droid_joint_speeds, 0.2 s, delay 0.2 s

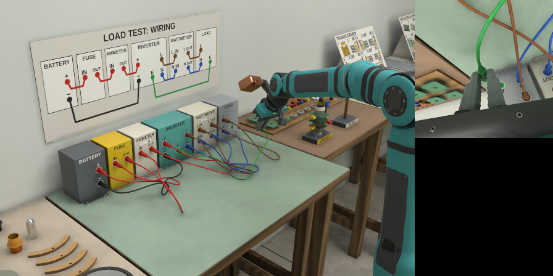R joints 42 2 107 8 41 -16, 611 -460 88, 45 -27 -85, 51 86 -1, 11. Camera 106 1005 742, 40 -82 -42, -90 -44 0

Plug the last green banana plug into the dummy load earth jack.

[-0.04, 0.16, -0.12, 0.07, -0.02, -0.07, 1.00]
